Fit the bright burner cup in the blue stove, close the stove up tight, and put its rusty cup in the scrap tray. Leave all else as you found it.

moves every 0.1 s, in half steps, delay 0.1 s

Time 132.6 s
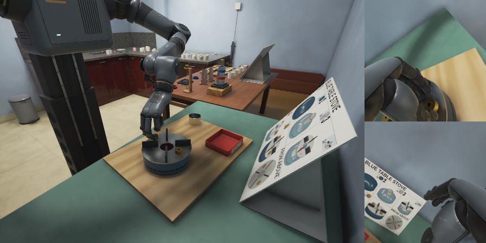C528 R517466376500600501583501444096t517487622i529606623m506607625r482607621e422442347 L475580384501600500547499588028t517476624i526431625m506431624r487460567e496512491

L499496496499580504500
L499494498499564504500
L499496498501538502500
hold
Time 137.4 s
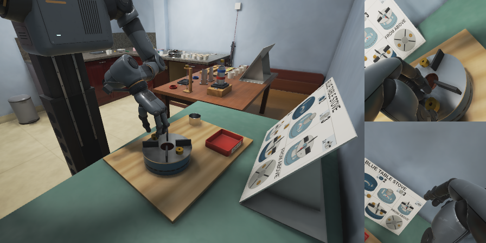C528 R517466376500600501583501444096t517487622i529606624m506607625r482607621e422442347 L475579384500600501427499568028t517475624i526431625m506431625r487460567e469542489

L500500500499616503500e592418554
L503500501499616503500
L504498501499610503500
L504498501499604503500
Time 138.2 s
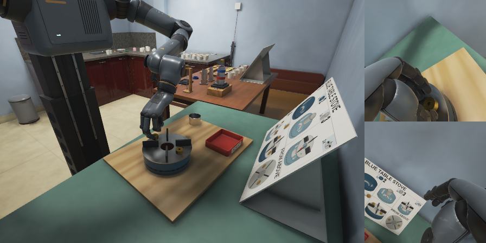C528 R517466376500600501583501444096t517487622i529606624m506607625r482607621e422442347 L475579384501600500568499573028t517475624i526431625m506431625r487460567e499507485

L497496499501558504500
L499496498501532502500
hold
hold
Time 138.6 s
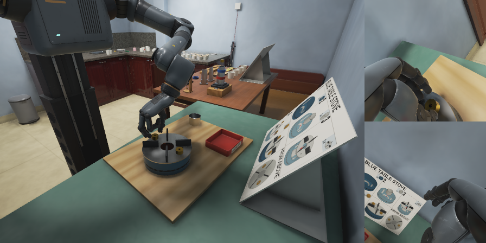C528 R517466376500600501583501444096t517487622i529606624m506607625r482607621e422442347 L475579383500600499585500552028t517475624i526431625m506431625r487460567e500507478

hold
L501512502
L503522501t500497500i500504500m500504500
L501522502t500495500i499506500m500506500
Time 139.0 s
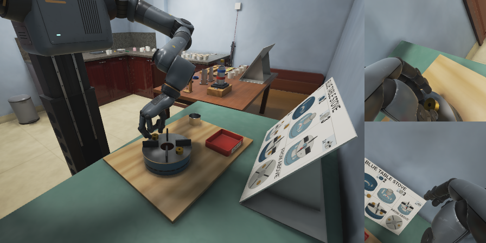C528 R517466376500600501583501444096t517487622i529606623m506607625r482607621e422442347 L475581384500600500585500553027t517475624i526431625m506431625r487460567e499508478

L500514500t500495500i499506500
Lt500495500i499506500m500506500
L500502500t500498500i500502500m500501500
Lt501493498i500504498m500504498r500500499
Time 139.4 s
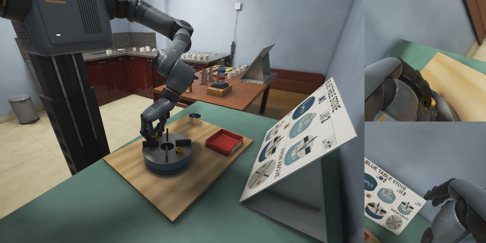C528 R517466376500600501583501444096t517487622i529606623m506607625r482607621e422442347 L475583384500600500585500553018t517471624i525437625m506436626r487460567e499509478

L501502502500496500500t501486495i499507497m500507496r500500497
L501502502500476500500t502480493i499510496m500510495
L501502502502452499500t502482494i499510497r500500497
L501500502501430497500r500500497
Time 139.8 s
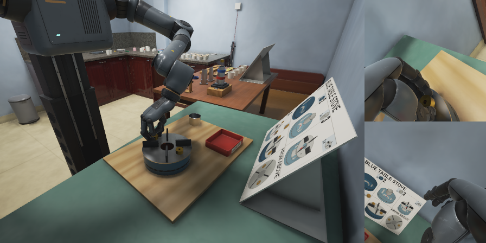C528 R517466375500600501583501444096t517487622i529606623m506607625r482607621e422442347 L475583384500600500578500562015t516469623i525437624m506437624r487460564e499509480

L501500502499414498500r500500497
L498500501498408501500i499510497r500500497
L500500500498404501500
L499502498500400500500r500499497
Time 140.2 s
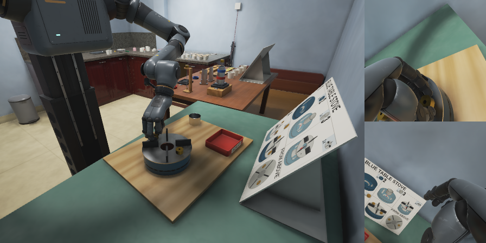C528 R517466376500600501583501444096t517487622i529606623m506607625r482607621e422442347 L475583384500600500519500598015t516468623i525437624m506437624r487460560e492518494

L497502499501392497500
L497500499501384497500
L499498498501382497500r500499498
L499498498501380497500
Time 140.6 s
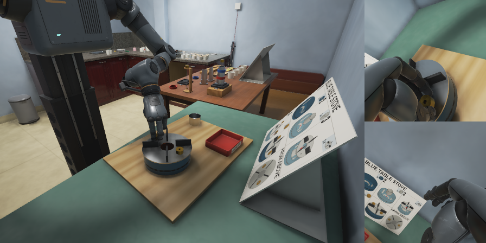C528 R517466376500600501583501444096t517487622i529606624m506607625r482607621e422442347 L475583383499600500450500587015t516469623i525437624m506437624r487459558e478534496

L499498498501382497500e407562419
L499496498501382497500
L499496498501382497500
L499496498501386497500e424510395
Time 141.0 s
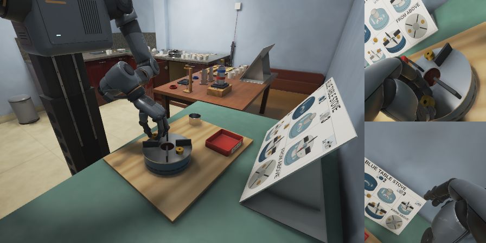C528 R517466376500600501583501444096t517487622i529606624m506607625r482607621e422442347 L475583383500600500402500519015t516469623i525437624m506437624r487458556e457548480

L497496499502408499500
L498496501502434499500t502488497i499507498m500507498r500499500e469492437
L498494501502466499500t501496499i500502499m500502499r500499500
Lt500501500i500499500m500499500r500501500
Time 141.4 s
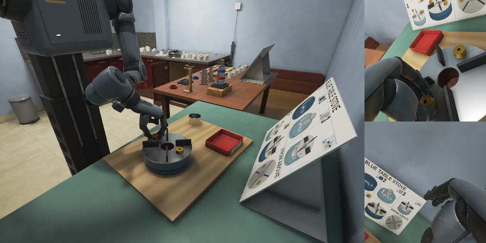C528 R517466375500600501583501444096t517487622i529606624m506607625r482607621e422442347 L476584383500600500409500459016t516469623i525437625m506436625r486457556e445548461

L498494501500498500500t500501500i500499500m500499500r500501500
Lt500502500i500498500m500498500
Lt500502500i500498500m500498500
Lt500504500i500497500m500496500
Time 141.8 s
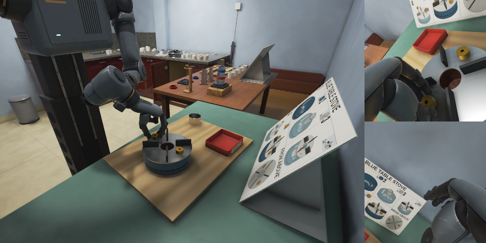C528 R517466376500600501583501444096t517487622i529606624m506607625r482607621e422442347 L476583383500600500409500458020t516471623i525434625m506434625r487458556e445548461

Lt500503500i500497500
Li500498500m500498500
Lt500501500r500501504
L498498501500506500500r500502506
L498492501500526500500r500502506
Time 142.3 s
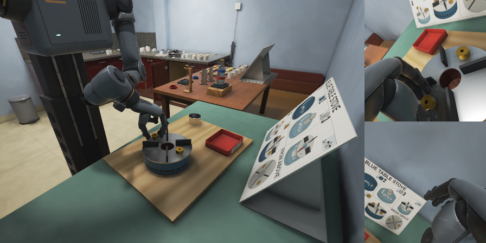C528 R517466376500600501583501444096t517487622i529606624m506607625r482607621e422442347 L476583383500600500409500458026t516474623i526431625m506431625r487459557e445548461

L501484502500550500500r500501506
L501482504500578500500t501501501r500500505e557500571
L499484504501602502500e575490590
L499492504501610502500t501501500e579478597
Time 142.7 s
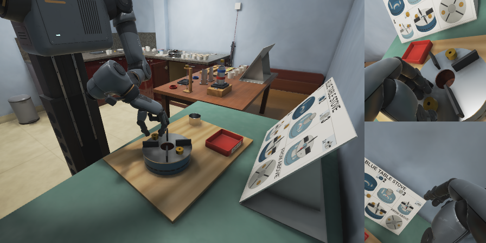C528 R517466375500600501583501444096t517487622i529606623m506607625r482607621e422442347 L475580383500600500400500502027t517475624i526431625m506431625r487460566e456548475

L501498502499612503500e579464597
L501500502499614503500
L501500502499612503500
L501500502499612503500e590424555
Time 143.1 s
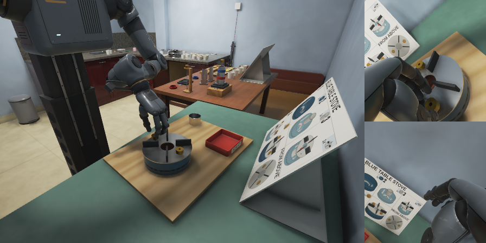C528 R517466376500600501583501444096t517487622i529606624m506607625r482607621e422442347 L475579384500600501434500575028t517476623i526431625m506431625r487460567e472539493

L503498501499612503500
L504498501499610503500
L504500501499608503500
L506500500499604503500
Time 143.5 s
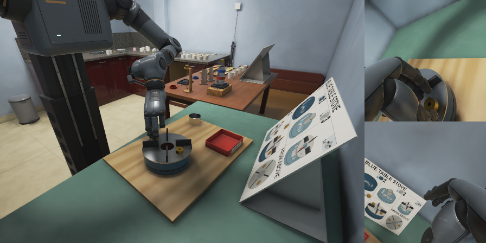C528 R517466376500600501583501444096t517487622i529606624m506607625r482607621e422442347 L475579384501600501501499600028t517476623i526431625m506431625r487460567e487524496

L506498498499598504500
L503496497501584504500
L501494496501568502500
L499496498499542503500
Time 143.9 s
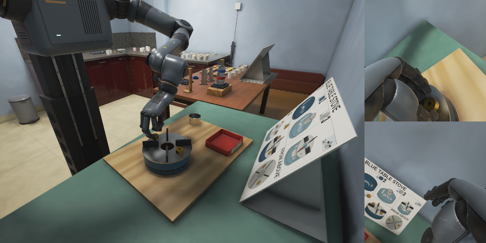C528 R517466376500600501583501444096t517487622i529606623m506607625r482607621e422442347 L475579384501600500566499575028t517476623i526431625m506431625r487460567e499507486

L500496500501518502500
hold
hold
L500514500
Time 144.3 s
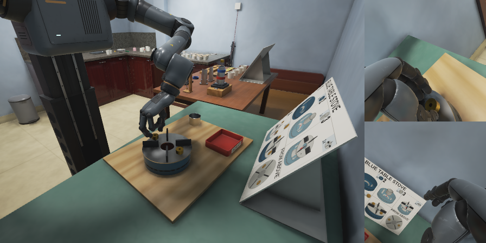C528 R517466376500600501583501444096t517487622i529606623m506607625r482607621e422442347 L475579384500600500579500561028t517476623i526431625m506431625r487460567e500507481

L499524498t500497500i500503500m500504500
L498524501t500495500i499506500m500506500
L500514500
L500506500t500496500i499506500m500506500
